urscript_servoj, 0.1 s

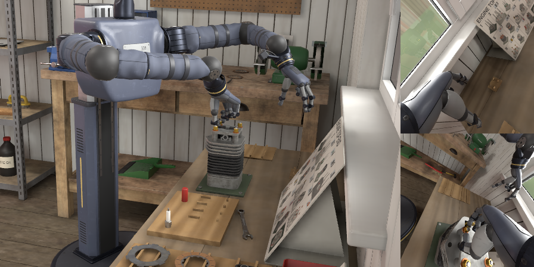R joints 93 27 -96 98 111 -52 -32, 467 33 174, 0 0 -100, -10 99 0, 10, tips 17 29 106, 17 65 108, 6 43 74, -10 40 66, -21 39 60. L joints 105 70 -104 109 70 -59 43, 555 331 208, -1 0 -100, -100 4 1, 94, tips 15 8 124, 24 -101 125, 6 -101 125, -10 -41 66, -21 -39 60. Torso joints 638. Base. Camera 1395 -1182 608, -61 74 -29, 76 65 4
servoj([1.6225, 0.4632, -1.6838, 1.7060, 1.9380, -0.9037, -0.5658]) # right
rq_move(229) # right
set_thumb([0.017, 0.029, 0.106]) # right
set_index([0.017, 0.065, 0.108]) # right
set_middle([0.006, 0.043, 0.074]) # right
set_ring([-0.010, 0.040, 0.066]) # right
set_little([-0.021, 0.039, 0.060]) # right
servoj([1.8257, 1.2231, -1.8171, 1.9086, 1.2300, -1.0362, 0.7579]) # left
rq_move(6) # left
set_thumb([0.015, 0.008, 0.124]) # left
set_index([0.024, -0.101, 0.125]) # left
set_middle([0.006, -0.101, 0.125]) # left
set_ring([-0.010, -0.041, 0.066]) # left
set_little([-0.021, -0.039, 0.060]) # left
set_torso([0.638])
set_base([0.000, 0.000, 0.0000])

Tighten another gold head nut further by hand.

servoj([1.6236, 0.4628, -1.6844, 1.7062, 1.9366, -0.9036, -0.5634]) # right
rq_move(233) # right
set_thumb([0.017, 0.032, 0.106]) # right
set_index([0.018, 0.062, 0.108]) # right
set_middle([0.006, 0.043, 0.073]) # right
set_ring([-0.010, 0.041, 0.065]) # right
set_thumb([0.015, 0.007, 0.124]) # left
set_little([-0.021, -0.039, 0.059]) # left
set_base([0.000, 0.000, 0.0001])
